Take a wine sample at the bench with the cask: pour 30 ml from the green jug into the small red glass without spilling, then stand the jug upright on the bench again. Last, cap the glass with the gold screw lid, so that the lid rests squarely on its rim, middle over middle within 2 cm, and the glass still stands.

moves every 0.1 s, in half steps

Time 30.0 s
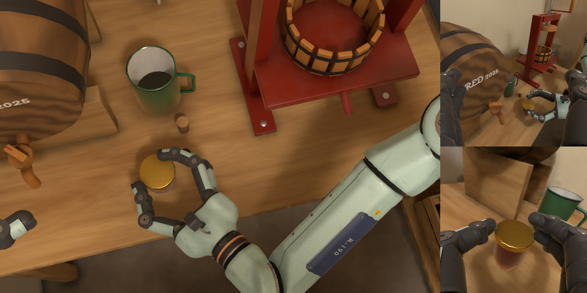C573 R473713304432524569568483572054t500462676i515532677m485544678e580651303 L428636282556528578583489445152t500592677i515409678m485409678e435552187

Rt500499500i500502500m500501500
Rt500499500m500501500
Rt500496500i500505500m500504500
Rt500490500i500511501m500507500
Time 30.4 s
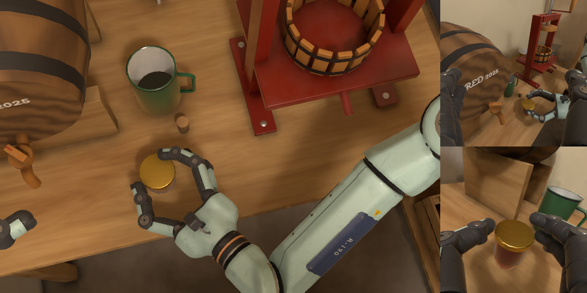C573 R473713304432524569568483572057t500460676i515534677m485546678e580651303 L428636282556528578583489445152t500592677i515409678m485409678e435552187

Rt500488500i500515501m500510500
Rt500488500i500516501m500510500
Rt500493500m500506500
Rm500502500
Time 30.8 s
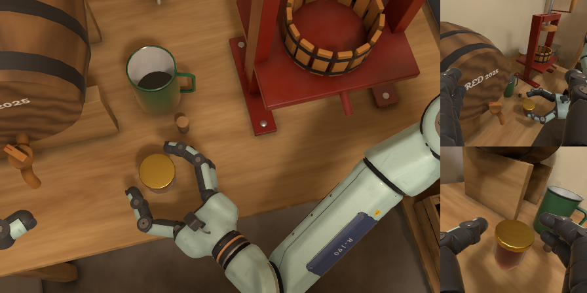C573 R473713304432524569568483572083t500447676i515550678m485556678e580651303 L428636282556528578583489445152t500592677i515409678m485409678e435552187

Rm500499500
Rm500498500
Rm500497500
Rm500497500
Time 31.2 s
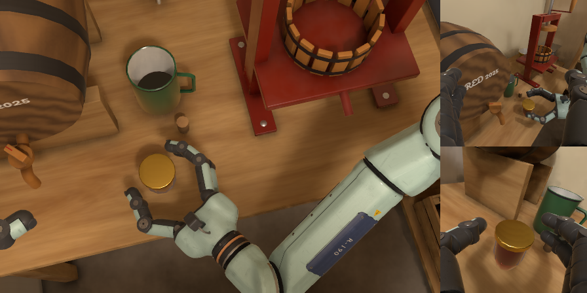C573 R473713304432524569568483572085t500446676i515552678m485555678e580651303 L428636282556528578583489445152t500592677i515409678m485409678e435552187

Rm500497500
R502496498
R507488493
R512476488
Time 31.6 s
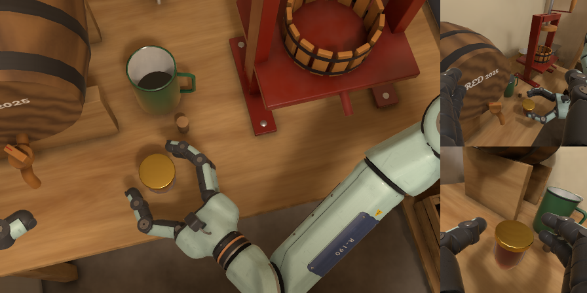C573 R474712303432524569568483572083t500446676i515552678m485553678e580650303 L428636282556528578583489445152t500592677i515409678m485409678e435552187

R522464478
R530458471
R535456464
R535458464
